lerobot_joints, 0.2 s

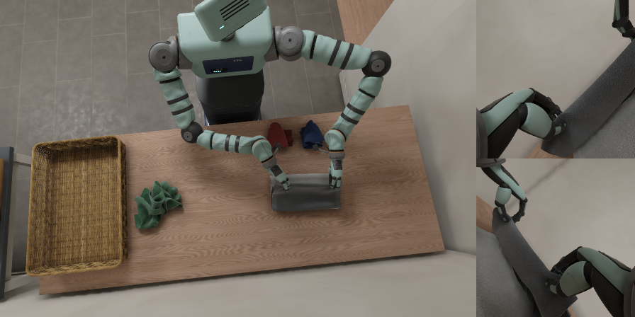R joints 66 4 -58 77 5 -64 83, 579 186 103, 53 26 -81, 72 36 59, 4, tips 14 33 103, 17 49 105, 4 50 104. L joints 82 88 -106 107 -20 -42 147, 592 380 102, 59 -4 -81, -81 4 -59, 4, tips 15 -33 103, 19 -50 105, 4 -51 105. Torso joints 213. Base. Camera 659 -4 1186, -20 1 -98, 10 99 -1
{"right_j1.pos": 66.0, "right_j2.pos": 3.6, "right_j3.pos": -57.8, "right_j4.pos": 77.2, "right_j5.pos": 5.3, "right_j6.pos": -63.8, "right_j7.pos": 82.9, "right_grip.pos": 5, "right_thumb_x.pos": 14.1, "right_thumb_y.pos": 33.2, "right_thumb_z.pos": 102.9, "right_index_x.pos": 16.6, "right_index_y.pos": 49.1, "right_index_z.pos": 104.9, "right_middle_x.pos": 4.1, "right_middle_y.pos": 49.9, "right_middle_z.pos": 104.2, "left_j1.pos": 81.8, "left_j2.pos": 87.5, "left_j3.pos": -106.3, "left_j4.pos": 107.0, "left_j5.pos": -19.8, "left_j6.pos": -42.4, "left_j7.pos": 147.2, "left_grip.pos": 5, "left_thumb_x.pos": 14.6, "left_thumb_y.pos": -33.4, "left_thumb_z.pos": 102.7, "left_index_x.pos": 18.6, "left_index_y.pos": -50.1, "left_index_z.pos": 104.8, "left_middle_x.pos": 3.9, "left_middle_y.pos": -50.5, "left_middle_z.pos": 104.6, "t1.pos": 212.9, "forward.pos": 0.0, "left.pos": 0.0, "turn_left.pos": 0.0}

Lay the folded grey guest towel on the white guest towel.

{"right_j1.pos": 64.6, "right_j2.pos": 2.6, "right_j3.pos": -57.6, "right_j4.pos": 77.7, "right_j5.pos": 7.5, "right_j6.pos": -66.5, "right_j7.pos": 82.2, "right_grip.pos": 0, "right_thumb_x.pos": 14.7, "right_thumb_y.pos": 43.4, "right_thumb_z.pos": 98.5, "right_index_x.pos": 16.6, "right_index_y.pos": 39.2, "right_index_z.pos": 101.0, "right_middle_x.pos": 4.1, "right_middle_y.pos": 46.8, "right_middle_z.pos": 102.8, "left_j1.pos": 81.3, "left_j2.pos": 87.9, "left_j3.pos": -107.1, "left_j4.pos": 107.7, "left_j5.pos": -19.2, "left_j6.pos": -41.1, "left_j7.pos": 145.8, "left_grip.pos": 0, "left_thumb_x.pos": 14.6, "left_thumb_y.pos": -43.5, "left_thumb_z.pos": 98.6, "left_index_x.pos": 17.2, "left_index_y.pos": -40.5, "left_index_z.pos": 101.4, "left_middle_x.pos": 4.0, "left_middle_y.pos": -46.9, "left_middle_z.pos": 103.2, "t1.pos": 213.0, "forward.pos": 0.0, "left.pos": 0.0, "turn_left.pos": 0.0}
